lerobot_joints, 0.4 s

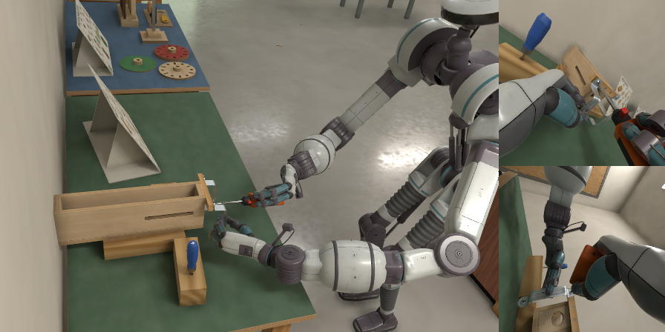R joints 47 12 -47 99 -20 -11 -13, 765 192 972, 96 19 -19, -7 86 51, 35, tips 26 31 154, 32 87 155, 6 86 154. L joints 57 42 -43 72 139 -29 -10, 858 210 899, 11 -97 -22, -99 -11 -4, 2, tips 22 -47 153, 30 -69 155, 5 -69 154. Torso joints 490. Base. Camera 1146 1197 1888, -26 -76 -60, -97 23 13
{"right_j1.pos": 46.7, "right_j2.pos": 11.9, "right_j3.pos": -47.3, "right_j4.pos": 98.9, "right_j5.pos": -19.8, "right_j6.pos": -11.2, "right_j7.pos": -13.0, "right_grip.pos": 29, "right_thumb_x.pos": 26.5, "right_thumb_y.pos": 30.9, "right_thumb_z.pos": 153.7, "right_index_x.pos": 31.7, "right_index_y.pos": 86.7, "right_index_z.pos": 155.0, "right_middle_x.pos": 5.6, "right_middle_y.pos": 85.8, "right_middle_z.pos": 153.9, "left_j1.pos": 57.1, "left_j2.pos": 41.8, "left_j3.pos": -43.3, "left_j4.pos": 71.9, "left_j5.pos": 139.3, "left_j6.pos": -29.1, "left_j7.pos": -10.1, "left_grip.pos": 1, "left_thumb_x.pos": 21.9, "left_thumb_y.pos": -47.1, "left_thumb_z.pos": 153.0, "left_index_x.pos": 29.5, "left_index_y.pos": -69.2, "left_index_z.pos": 154.8, "left_middle_x.pos": 5.4, "left_middle_y.pos": -69.0, "left_middle_z.pos": 154.2, "t1.pos": 489.9, "forward.pos": 0.0, "left.pos": 0.0, "turn_left.pos": 0.0}

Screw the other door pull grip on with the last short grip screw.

{"right_j1.pos": 47.1, "right_j2.pos": 11.8, "right_j3.pos": -47.3, "right_j4.pos": 98.6, "right_j5.pos": -19.6, "right_j6.pos": -11.2, "right_j7.pos": -12.9, "right_grip.pos": 17, "right_thumb_x.pos": 27.6, "right_thumb_y.pos": 72.4, "right_thumb_z.pos": 138.6, "right_index_x.pos": 30.2, "right_index_y.pos": 59.9, "right_index_z.pos": 146.8, "right_middle_x.pos": 5.9, "right_middle_y.pos": 73.6, "right_middle_z.pos": 149.8, "left_j1.pos": 57.1, "left_j2.pos": 41.8, "left_j3.pos": -43.4, "left_j4.pos": 72.0, "left_j5.pos": 139.3, "left_j6.pos": -29.1, "left_j7.pos": -10.0, "left_grip.pos": 0, "left_thumb_x.pos": 23.9, "left_thumb_y.pos": -69.2, "left_thumb_z.pos": 144.0, "left_index_x.pos": 28.9, "left_index_y.pos": -52.5, "left_index_z.pos": 147.8, "left_middle_x.pos": 6.2, "left_middle_y.pos": -59.4, "left_middle_z.pos": 149.4, "t1.pos": 490.1, "forward.pos": -0.1, "left.pos": 0.0, "turn_left.pos": 0.0}
